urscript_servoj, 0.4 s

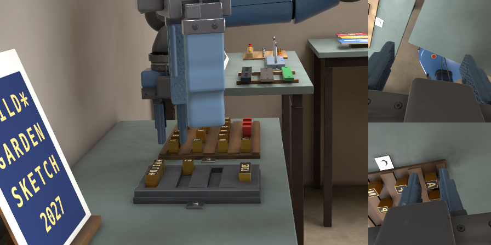R joints 9 13 75 0 -88 -84, 509 -284 862, 0 0 -100, 97 -26 0, 28. L joints 6 22 93 0 -114 -6, 550 265 1028, 0 0 -100, 0 -100 0, 94. Torso joints 815. Base. Camera 630 779 1125, -13 -97 -22, -99 14 -5
servoj([0.1585, 0.2277, 1.3039, 0.0001, -1.5305, -1.4648]) # right
rq_move(179) # right
servoj([0.1045, 0.3757, 1.6165, -0.0001, -1.9924, -0.1045]) # left
rq_move(0) # left
set_torso([0.815])
set_base([0.000, 0.000, 0.0000])

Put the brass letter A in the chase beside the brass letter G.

servoj([0.1587, 0.2318, 1.2747, 0.0001, -1.5066, -1.4651]) # right
rq_move(255) # right
